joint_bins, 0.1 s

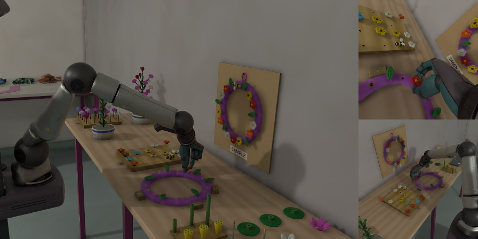R joints 53 39 29 80 22 53 -81, 571 -215 44, 0 1 -100, 80 60 0, 25, tips 14 26 124, 24 67 125, 6 65 125, -10 43 56, -22 42 51. Torso joints 467. Base. Camera -92 -1206 557, 51 82 -26, 85 -52 3

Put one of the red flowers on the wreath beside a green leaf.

128 128 128 128 128 128 128 72 128 126 128 128 130 128 128 130 128 128 128 128 128 128 128 128 128 128 128
